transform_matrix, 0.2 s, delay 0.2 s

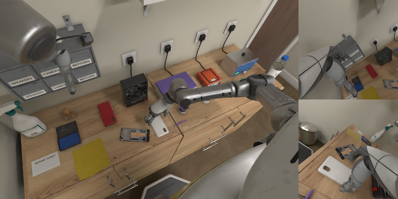R 484 -70 46, 0 2 -100, 0 100 2, 87, tips 10 -1 134, 26 103 135, 6 103 135, -11 43 71. L 515 222 524, 0 0 -100, -100 0 0, 104, tips 9 10 133, 25 -112 135, 6 -113 135, -11 -113 131. Camera 132 166 882, 49 -25 -84, -43 -90 2
right matrix: -1.000 0.004 -0.004 0.484 0.004 1.000 0.015 -0.070 0.004 0.015 -1.000 0.046; gripper: 0.087; thumb: 0.010 -0.001 0.134; index: 0.026 0.103 0.135; middle: 0.006 0.103 0.135; ring: -0.011 0.043 0.071
left matrix: 0.001 -1.000 -0.002 0.515 -1.000 -0.001 0.000 0.222 0.000 0.002 -1.000 0.524; gripper: 0.104; thumb: 0.009 0.010 0.133; index: 0.025 -0.112 0.135; middle: 0.006 -0.113 0.135; ring: -0.011 -0.113 0.131

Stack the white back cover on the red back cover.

right matrix: -1.000 -0.005 0.002 0.484 -0.005 1.000 0.010 -0.069 -0.002 0.010 -1.000 0.021; gripper: 0.088; thumb: 0.010 0.000 0.134; ring: -0.011 0.044 0.071
left matrix: 0.001 -1.000 -0.001 0.516 -1.000 -0.001 0.000 0.222 0.000 0.001 -1.000 0.524
